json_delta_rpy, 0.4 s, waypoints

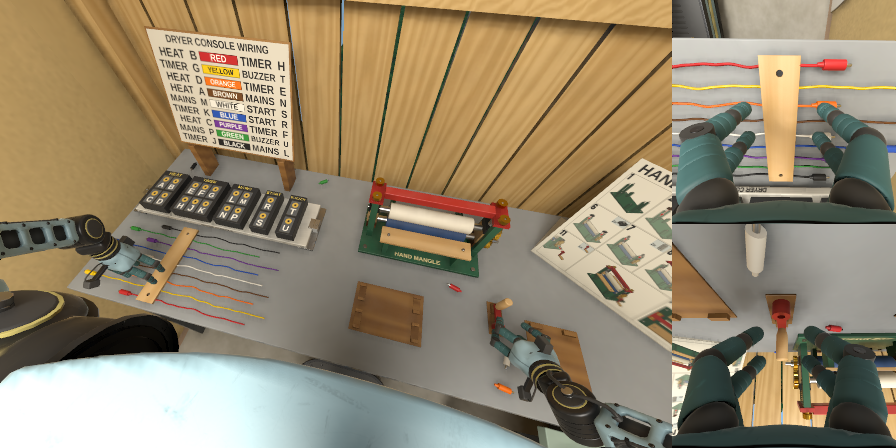R 344 -378 874, 72 0 -69, -1 100 0, 41, tips 19 -29 131, 19 29 131, -19 29 131, -19 -29 131. L 261 622 867, 0 0 -100, 0 100 0, 67, tips 19 42 131, 19 -42 131, -19 -42 131, -19 42 131. Base. Camera 119 17 1548, 53 13 -84, 24 -97 0

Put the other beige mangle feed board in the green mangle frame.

{"right": {"position": {"x": 0.6, "y": -0.8, "z": 0.0}, "grip": 0.36, "thumb": {"thumb_x": 0.0, "thumb_y": -0.1, "thumb_z": 0.0}, "index": {"index_x": 0.0, "index_y": 0.1, "index_z": 0.0}, "middle": {"middle_x": 0.0, "middle_y": 0.1, "middle_z": 0.0}, "ring": {"ring_x": 0.0, "ring_y": -0.2, "ring_z": 0.0}}, "left": {"position": {"x": 3.8, "y": -7.0, "z": -54.8}, "rotation": {"roll": 0.4, "pitch": 0.2, "yaw": 0.5}, "grip": 0.61, "thumb": {"thumb_x": 0.0, "thumb_y": 0.2, "thumb_z": 0.0}, "index": {"index_x": 0.0, "index_y": 0.0, "index_z": 0.1}, "middle": {"middle_x": 0.0, "middle_y": 0.0, "middle_z": 0.1}, "ring": {"ring_x": 0.0, "ring_y": -0.2, "ring_z": -0.2}}, "base": {"forward": 0.0, "left": -0.1, "turn_left": 0.0}}
